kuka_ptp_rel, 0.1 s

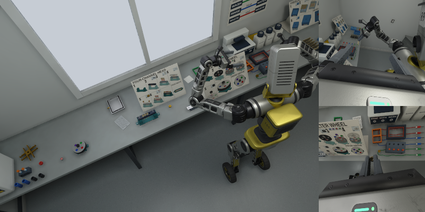R joints 68 62 -33 123 -99 103 35, 429 -265 366, 50 13 -86, 26 -96 0, 11. L joints 72 38 -15 108 -56 82 -11, 346 97 559, -5 -97 -25, -100 5 3, 110. Torso joints 455. Base. Camera -499 737 1629, 55 -6 -83, -32 -94 -15

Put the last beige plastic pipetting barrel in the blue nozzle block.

R: PTP_REL {A1 0.06, A2 -0.07, A3 -0.05, A4 0.00, A5 -0.03, A6 0.05, A7 0.05}
R: GRIP(0.0)
L: PTP_REL {A1 -0.05, A2 0.03, A3 0.05, A4 -0.01, A5 0.04, A6 0.03, A7 -0.04}
SET_base({forward 0.0, left 0.0, turn_left 0.32})
